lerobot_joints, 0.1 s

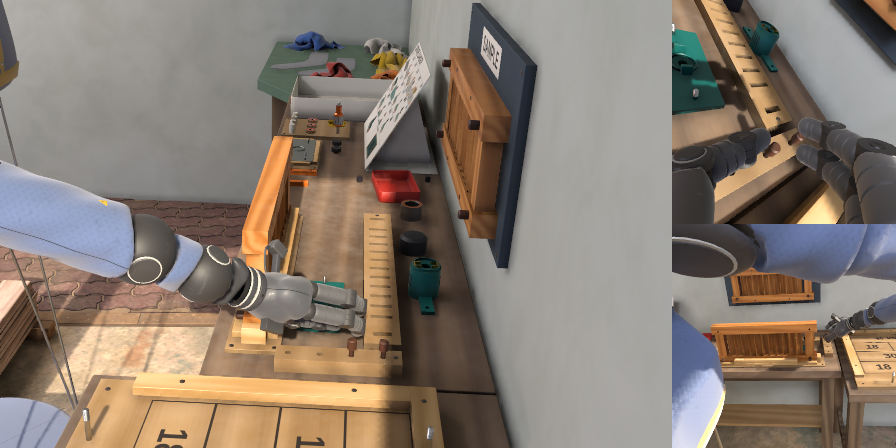R joints 58 68 -88 92 -7 5 127, 890 -433 72, 70 49 -52, 71 -51 48, 27, tips 0 -25 176, 15 24 178, -15 24 178. Torso joints 823. Base. Camera 909 -1468 698, -3 91 -41, 100 5 4
{"j1.pos": 58.4, "j2.pos": 67.6, "j3.pos": -87.7, "j4.pos": 92.3, "j5.pos": -6.6, "j6.pos": 4.8, "j7.pos": 127.4, "grip.pos": 18, "thumb_x.pos": 0.0, "thumb_y.pos": -25.3, "thumb_z.pos": 176.3, "index_x.pos": 15.2, "index_y.pos": 23.8, "index_z.pos": 178.1, "middle_x.pos": -15.2, "middle_y.pos": 24.1, "middle_z.pos": 178.3, "t1.pos": 822.8, "forward.pos": 0.0, "left.pos": 0.0, "turn_left.pos": 0.0}

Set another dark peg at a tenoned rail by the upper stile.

{"j1.pos": 56.0, "j2.pos": 65.6, "j3.pos": -87.2, "j4.pos": 90.2, "j5.pos": -3.4, "j6.pos": 4.4, "j7.pos": 128.2, "grip.pos": 18, "thumb_x.pos": 0.0, "thumb_y.pos": -25.7, "thumb_z.pos": 176.2, "index_x.pos": 15.2, "index_y.pos": 23.5, "index_z.pos": 177.6, "middle_x.pos": -15.2, "middle_y.pos": 24.1, "middle_z.pos": 178.3, "t1.pos": 823.0, "forward.pos": 0.0, "left.pos": 0.0, "turn_left.pos": 0.0}
